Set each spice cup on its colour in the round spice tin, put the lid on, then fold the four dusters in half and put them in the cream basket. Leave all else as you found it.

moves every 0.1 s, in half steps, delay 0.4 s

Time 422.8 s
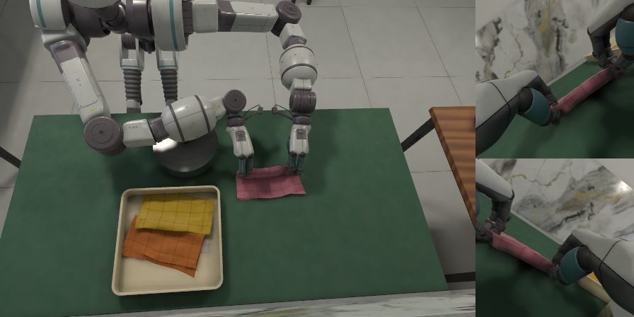C565 R524754359508586450511450414000t522551652i528569654m506564652e408722372 L570756362499587450501550587000t523447651i528429655m506435653e566726526

R500494497 L501492496
R501488496502500501500 L499486494503500500500
R499486494 L499482494
R499482494503500500500 L500478493503500500500
R500480493504500501500 L500476493503500500500
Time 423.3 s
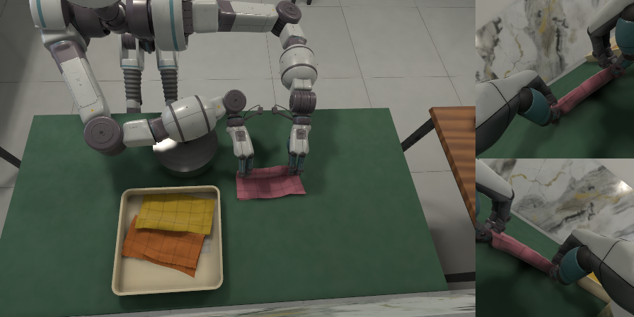C565 R524754359508587450511450414000t522551652i528569654m506564652e408722372 L570755362499587450501550587000t523447651i528429655m506435653e566726525

R500480493 L500474490503500500500
R500480493504500501500 L500474490503500500500
R499480492e501484496 L500474490503500500500
R498476489502500501500 L501472488503498500500
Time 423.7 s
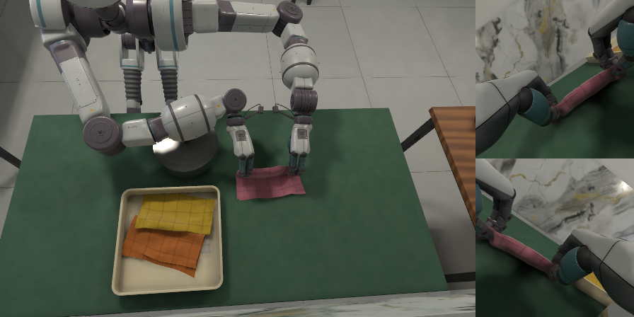C565 R524751358507587452511451413000t522551652i528569654m506564652e408720372 L570752361499588452501548588000t523447651i528429655m506435653e568724524

R500472487502500501500 L501470486503498500500
R502470484504500501500e499478494 L501466483503500500500
R501466478e496456489 L502464481504500501500
R501462478503500500500e495438486 L503462477
